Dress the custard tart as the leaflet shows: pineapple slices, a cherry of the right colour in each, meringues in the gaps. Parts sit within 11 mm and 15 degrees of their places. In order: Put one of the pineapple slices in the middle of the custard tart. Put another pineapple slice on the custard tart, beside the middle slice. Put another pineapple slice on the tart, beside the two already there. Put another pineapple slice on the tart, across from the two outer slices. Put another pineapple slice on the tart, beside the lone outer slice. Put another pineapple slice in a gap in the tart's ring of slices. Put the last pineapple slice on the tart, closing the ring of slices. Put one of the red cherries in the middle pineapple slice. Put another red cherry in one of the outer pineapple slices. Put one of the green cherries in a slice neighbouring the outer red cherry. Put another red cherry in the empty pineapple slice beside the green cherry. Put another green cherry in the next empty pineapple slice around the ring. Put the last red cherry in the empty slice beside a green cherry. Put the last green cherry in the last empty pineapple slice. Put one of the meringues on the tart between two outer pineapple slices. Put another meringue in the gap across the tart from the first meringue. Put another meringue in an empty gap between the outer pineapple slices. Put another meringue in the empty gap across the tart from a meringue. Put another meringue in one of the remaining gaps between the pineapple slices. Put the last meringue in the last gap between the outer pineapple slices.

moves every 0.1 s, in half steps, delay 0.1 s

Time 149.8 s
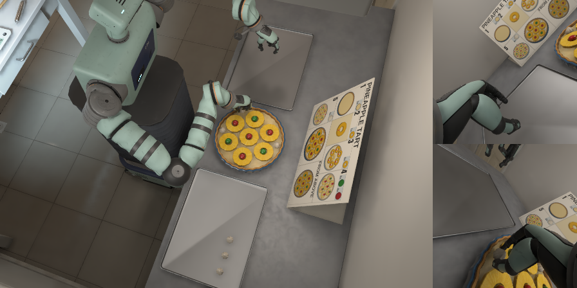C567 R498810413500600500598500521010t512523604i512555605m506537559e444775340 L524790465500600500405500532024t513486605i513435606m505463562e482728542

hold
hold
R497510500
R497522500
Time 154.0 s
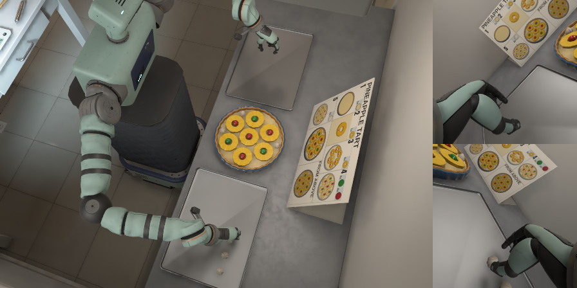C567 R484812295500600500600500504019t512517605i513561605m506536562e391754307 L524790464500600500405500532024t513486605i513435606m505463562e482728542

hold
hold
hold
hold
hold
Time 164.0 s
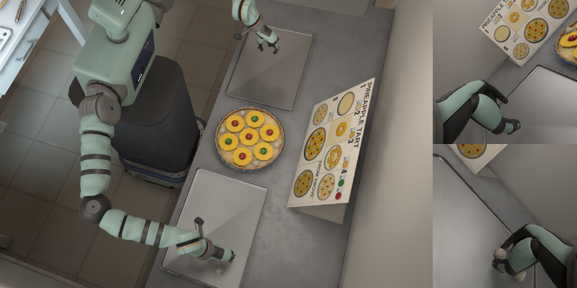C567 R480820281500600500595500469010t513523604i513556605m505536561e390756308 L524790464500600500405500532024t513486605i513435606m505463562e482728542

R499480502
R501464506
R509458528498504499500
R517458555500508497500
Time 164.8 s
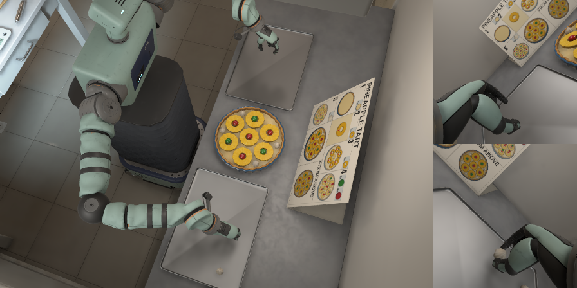C567 R486810297500600500592500462010t513524604i513556605m505536559e391751307 L524790464500600500405500531024t513486605i513435606m505463562e482728542

R537486607501512498500e555522509
R535488606503514500500
R534490607502514501500
R535490609500512500500
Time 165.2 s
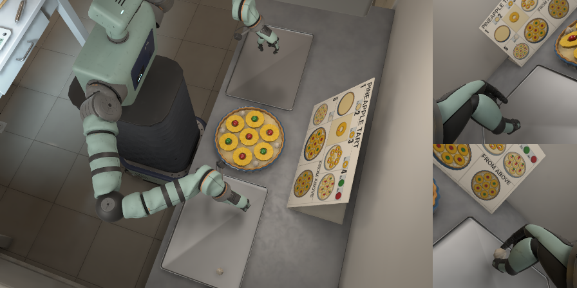C567 R495807324500600500587500451010t513524604i513556605m505536559e402755309 L524790464500600500405500532024t513486605i513435606m505463562e482728542

R537492607500512500500
R535494606500512500500
R534494607500512500500
R534494607500512500500
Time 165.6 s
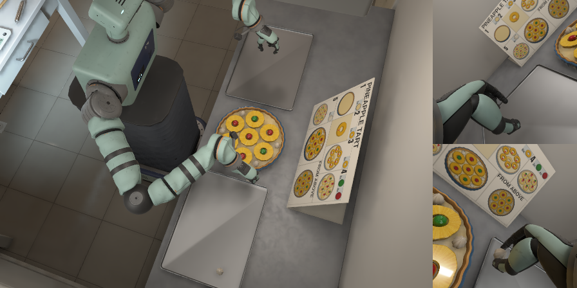C567 R503806347500600500583500444010t513524604i513556605m505536559e419762316 L524790464500600500405500531024t513486605i513435606m505463562e482728542

R534496607500512500500
R534498605500512500500
R534498605500512500500
R534500607501512498500
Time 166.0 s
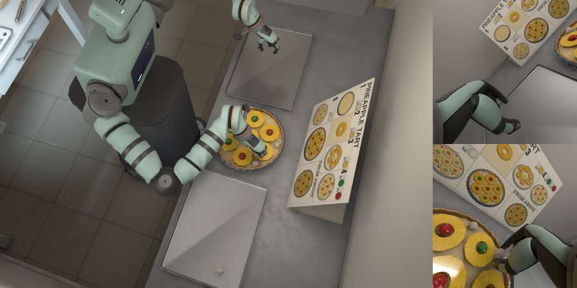C567 R511806370500600500577500436010t513524604i513556605m505536559e438766330 L524790465500600500405500531024t513486605i513435606m505463562e482728542

R534502607501512498500
R533502602500512500500
R528504592500512500500
R524508579500510497500
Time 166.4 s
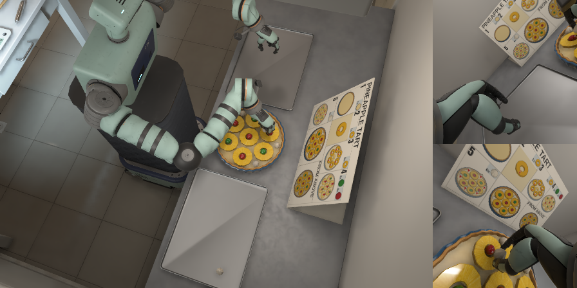C567 R518807391499600500571500430010t513524604i513556605m505536559e453767350 L524790465500600500405500531024t513486605i513435606m505463562e482728542

R516512557500506497500
R509512536501504498500
R503506515
hold
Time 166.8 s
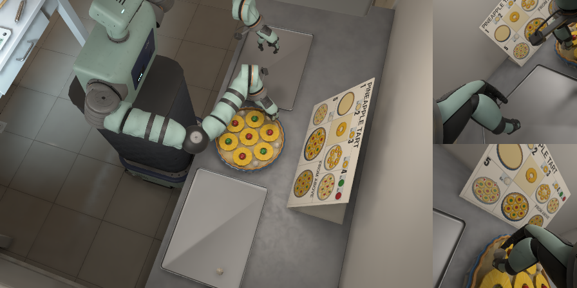C567 R523810405499600499567500426010t513524604i513556605m505536559e459767364 L524790465500600500405500532024t513486605i513435606m505463562e482728542

R497498497501500498500
hold
R498498499
R498510499
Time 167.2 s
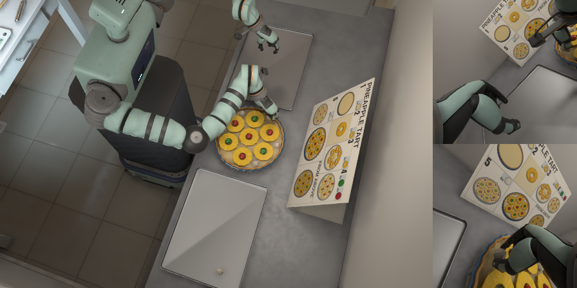C567 R523810405500600500567500426010t513524604i513556605m505536559e459767365 L524790465500600500405500532024t513486605i513435606m505463562e482728542

R496522499
R496522499
R497516497
R497508500
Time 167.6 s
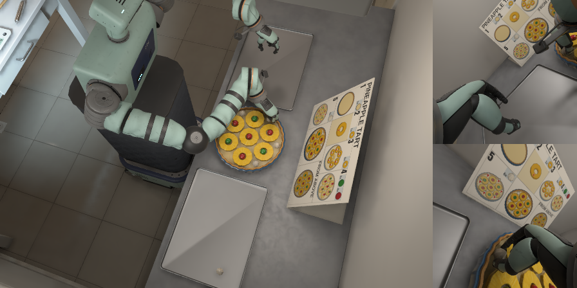C567 R523815405500600500567500426010t513524604i513556605m505536559e458769365 L524790465500600500405500532024t513486605i513435606m505463562e482728542

hold
hold
hold
hold
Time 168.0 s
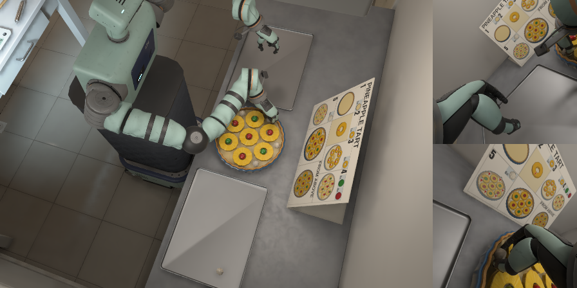C567 R523816405500600500567500426010t513524604i513556605m505536559e458770366 L524790465500600500405500532024t513486605i513435606m505463562e482728542

R497496497
R495496496
R495496496
hold
hold
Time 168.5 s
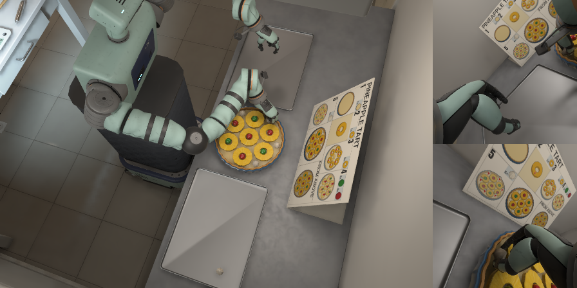C567 R523816405500600500567500426010t513524604i513556605m505536559e458770365 L524790465500600500405500532024t513486605i513435606m505463562e482728542

R497498497t501502500
R497500497t500501500i500499500
Rt500499500i500501500
Rt500499500i500502500
Rt500498500i500503500
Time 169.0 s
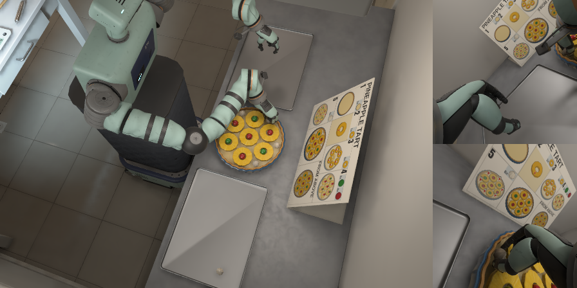C567 R523816405500600500567500426011t513523604i513556605m505536559e458770365 L524790465500600500405500532024t513486605i513435606m505463562e482728542

R497494500t500497500i500504500
R497476500t500496500i500505500e506484499
R497458495m500500501
R489458473m500500502
R478464448
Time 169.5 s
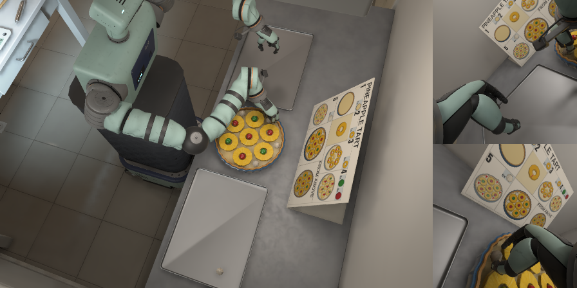C567 R523812404500600500567500426017t513519604i513561605m505536560e458767364 L524790465499600500405500532024t513486605i513435606m505463562e482728542

R469474424t500499500m500500502
R466482408
R464488401499498502500
R463490400
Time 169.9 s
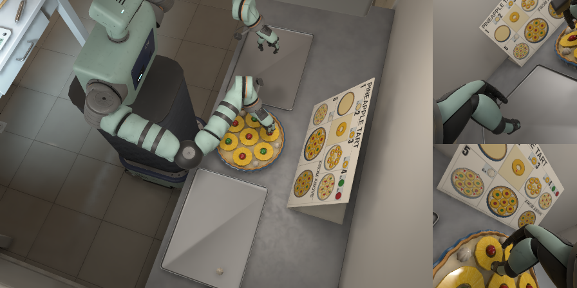C567 R517806389501600500567500426018t513518604i513562605m505536562e453766349 L524790465500600500405500532024t513486605i513435606m505463562e482728542

R463494400500498500500
R463496400
R464496401
R464496401499498502500
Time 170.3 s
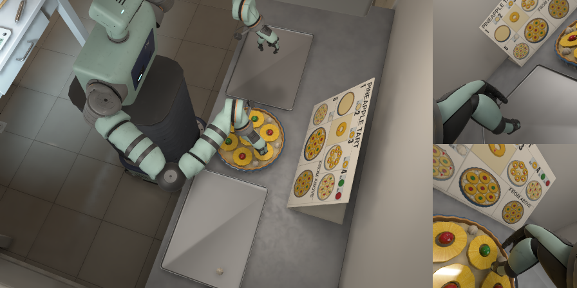C567 R511805370501600500568499427019t513518604i513562605m505536562e440765331 L524790465499600500405500532024t513486605i513435606m505463562e482728542

R464498401
R464498401
R464500401500498500500
R464500404
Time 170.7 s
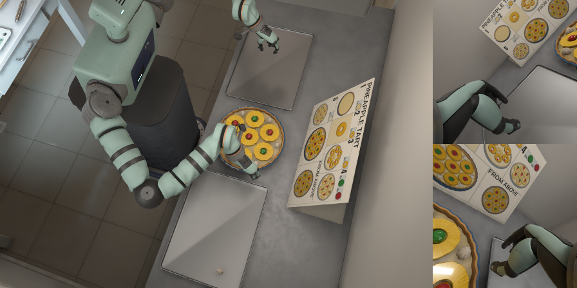C567 R502805346501600500569499428019t513518604i513562605m505536562e424763319 L524790464500600500405500532024t513486605i513435606m505463562e482728542

R464500401
R464500401500498500500
R464500404
R464502404
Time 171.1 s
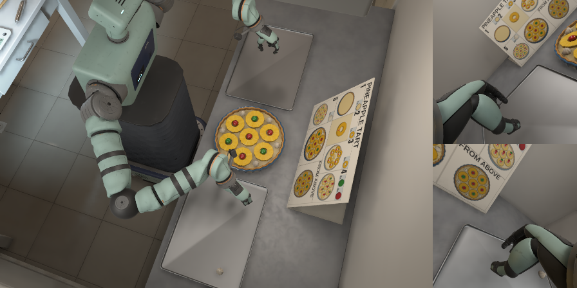C567 R496806327501600500570500429019t513518604i513562605m505536562e408758311 L524790464500600500405500532024t513486605i513435606m505463562e482728542

R464504401499498502500
R463504403
R464504404
R464506404
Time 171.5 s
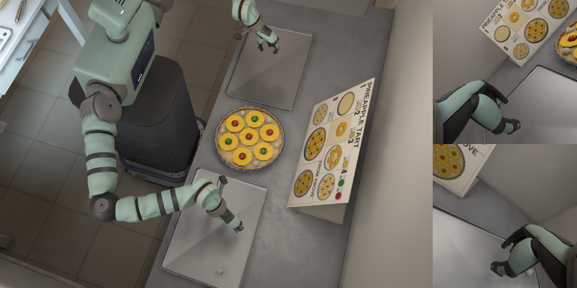C567 R487807302500600500571500430019t513518604i513562605m505536562e396753308 L524790464500600500405500532024t513486605i513435606m505463562e482728542

R464508404500498500500
R466508405
R468510415498498499500
R473512429
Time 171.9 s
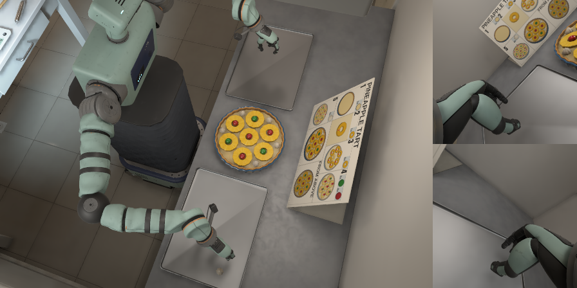C567 R480810281499600501572501431019t513518604i513562605m505536562e390751307 L524790464500600500405500532024t513486605i513435606m505463562e482728542

R479512450
R487512469
R493506487
R497500497
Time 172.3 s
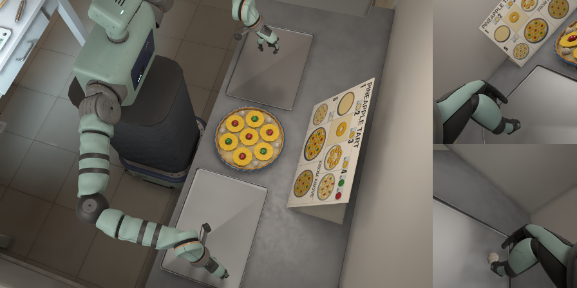C567 R476813269500600500573500431019t513518604i513562605m505536562e389752307 L524790464500600500405500532024t513486605i513435606m505463562e482728542

hold
hold
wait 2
R499496504
R501494506
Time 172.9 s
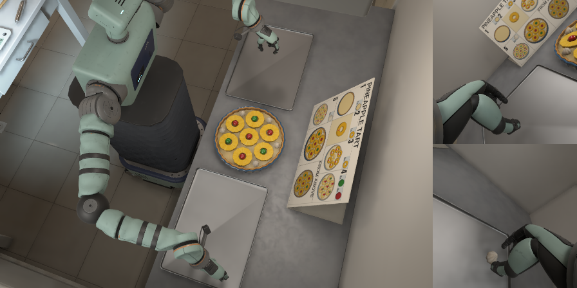C567 R475814268500600500573500431019t513518604i513562605m505536562e389753307 L524790464500600500405500532024t513486605i513435606m505463562e482728542

hold
hold
hold
R499514502t500505500i500495500
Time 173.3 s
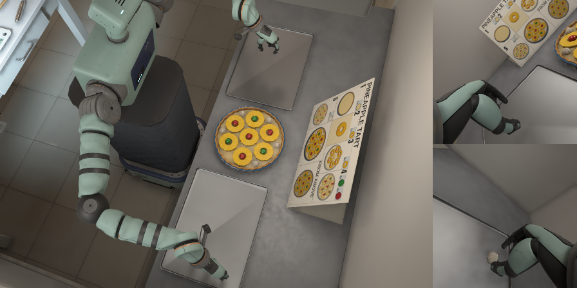C567 R476813269500600500572500431019t513518604i513562605m505536562e389753307 L524790464500600500405500532024t513486605i513435606m505463562e482728542

R498528499
R498528499e512514502
R499522502t500504500i500495500
R497510503t500504500i500495500
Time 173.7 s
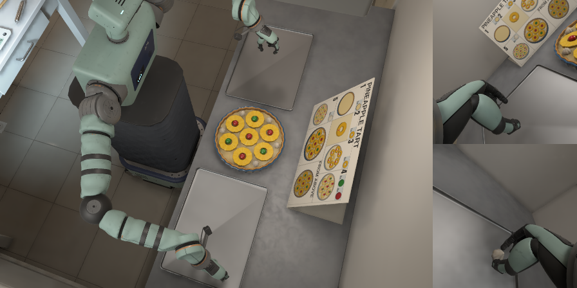C567 R476818268500600500573500431012t513522604i513557605m505536562e391755308 L524790464500600500405500532024t513486605i513435606m505463562e482728542

Rt500499500i500499500
Rt500501499i500498499m500500499
Rm500500498
Rt500504499i500496499
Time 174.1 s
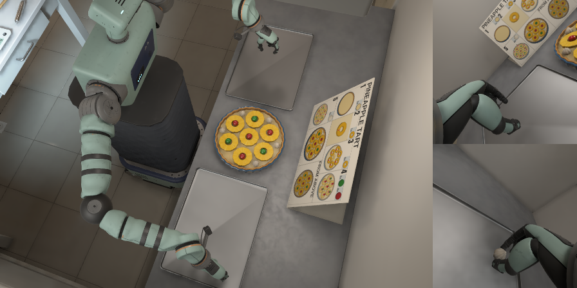C567 R476820268500600500572500431011t513522604i513556605m505536562e391755308 L524790464500600500405500532024t513486605i513435606m505463562e482728542

R499494502m500500498
R499480502
R499464504
R499456527
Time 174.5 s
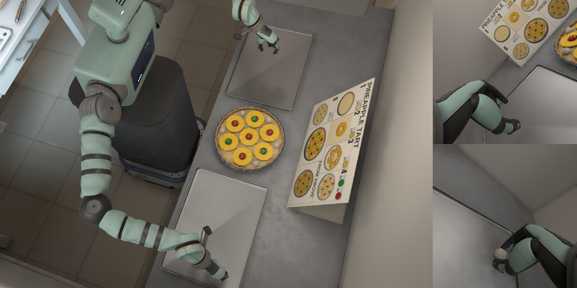C567 R476819268500600500572500431010t512523604i513556605m505536560e390755308 L524790464500600500405500532024t513486605i513435606m505463562e482728542

R503456554500498500500
R504462581
R506470600
R507478609501498498500
